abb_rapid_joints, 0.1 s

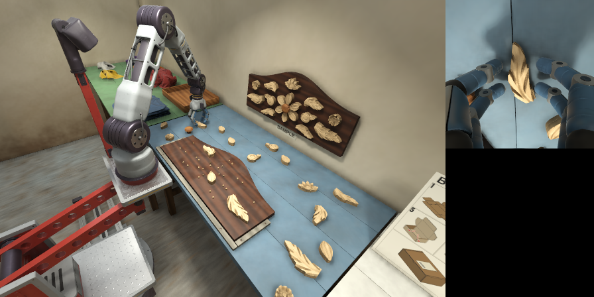R joints -28 31 114 0 34 27, 744 236 30, 0 0 -100, 100 2 0, 42, tips 18 -29 147, 18 29 147, -18 28 146, -18 -29 146. Torso joints 348. Base. Camera 203 -753 669, 47 64 -60, 81 -58 1
MoveAbsJ [-28.1,31.5,114.2,0.2,34.3,27.0], vmax, fine, tool0;
g_MoveTo 41.5;
Set_thumb [18.0,-28.9,146.7];
Set_index [18.4,28.7,146.6];
Set_middle [-18.4,28.4,146.3];
Set_ring [-18.4,-28.7,146.4];
Set_torso [348.3];
Set_base [0.0,0.0,0.0];

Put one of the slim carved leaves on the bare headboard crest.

MoveAbsJ [-28.1,32.3,114.4,0.2,33.1,27.0], vmax, fine, tool0;
g_MoveTo 33.0;
Set_thumb [18.0,-22.9,146.7];
Set_index [18.4,23.6,146.6];
Set_middle [-18.4,23.4,146.3];
Set_ring [-18.4,-23.7,146.4];
Set_base [0.0,-0.1,0.0];
